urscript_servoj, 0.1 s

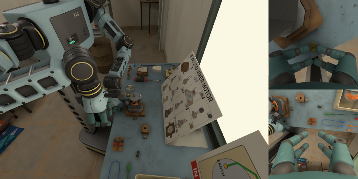R joints 74 75 -71 121 -92 95 -66, 403 -299 251, 0 0 -100, 37 -93 1, 24, tips 19 -20 131, 19 20 131, -19 21 131, -19 -20 131. L joints 45 0 -90 81 46 -83 156, 319 -92 0, 0 -1 -100, -31 -95 1, 13, tips 19 14 109, 19 -15 109, -19 -8 109, -19 8 109. Torso joints 777. Base. Camera 611 -478 619, -29 65 -70, 94 34 -7
servoj([1.2909, 1.3014, -1.2416, 2.1144, -1.6122, 1.6587, -1.1466]) # right
rq_move(199) # right
set_thumb([0.019, -0.020, 0.131]) # right
set_index([0.019, 0.020, 0.131]) # right
set_middle([-0.019, 0.021, 0.131]) # right
set_ring([-0.019, -0.020, 0.131]) # right
servoj([0.7933, -0.0024, -1.5734, 1.4175, 0.7982, -1.4554, 2.7253]) # left
rq_move(225) # left
set_thumb([0.019, 0.014, 0.109]) # left
set_index([0.019, -0.015, 0.109]) # left
set_middle([-0.019, -0.008, 0.109]) # left
set_ring([-0.019, 0.008, 0.109]) # left
set_torso([0.777])
set_base([0.000, 0.000, 0.0000])

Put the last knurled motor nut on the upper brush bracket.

rq_move(200) # right
set_thumb([0.019, -0.020, 0.130]) # right
set_ring([-0.019, -0.021, 0.131]) # right
servoj([0.7929, -0.0031, -1.5734, 1.4158, 0.7987, -1.4550, 2.7244]) # left
rq_move(231) # left
set_thumb([0.019, 0.012, 0.108]) # left
set_index([0.019, -0.012, 0.108]) # left
set_middle([-0.019, -0.007, 0.108]) # left
set_ring([-0.019, 0.007, 0.108]) # left
set_base([0.000, 0.000, 0.0001])
